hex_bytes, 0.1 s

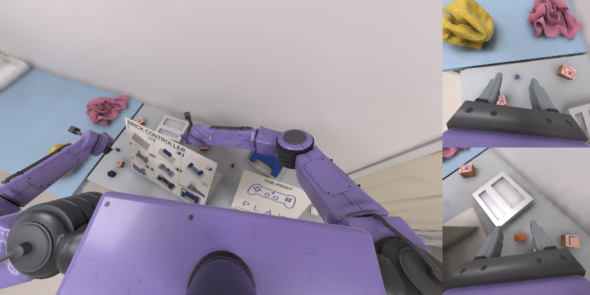R -166 682 410, -40 77 50, 78 0 62, 57. L -538 643 325, -45 81 37, 63 0 77, 58. Base. Head 8 64. Camera 766, 0 90 44, 100 0 0

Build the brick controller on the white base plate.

80080080080080080063F7467327E980884A7F162A800800800800800
